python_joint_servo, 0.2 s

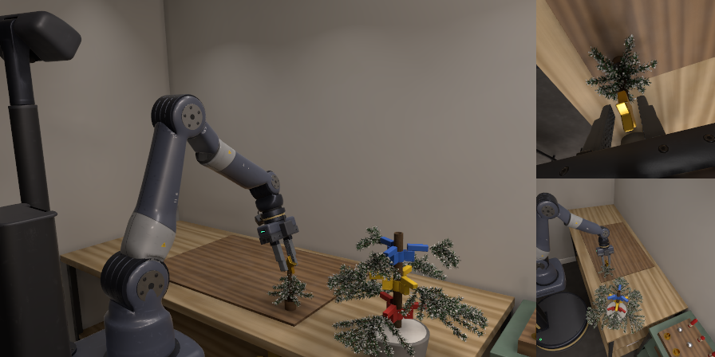R joints 3 28 94 -23 60 101, 469 -99 136, -1 -35 -94, 100 -4 0, 33. Torso joints 507. Base. Camera -466 -814 590, 76 63 -18, 63 -77 -4
arm.servo_j([0.054, 0.483, 1.642, -0.409, 1.048, 1.769])
arm.gripper.move(0.033)
torso.move(0.507)
base.move(0.000, 0.000, 0.000)

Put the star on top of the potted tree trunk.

arm.servo_j([0.054, 0.483, 1.642, -0.409, 1.049, 1.769])
arm.gripper.move(0.000)
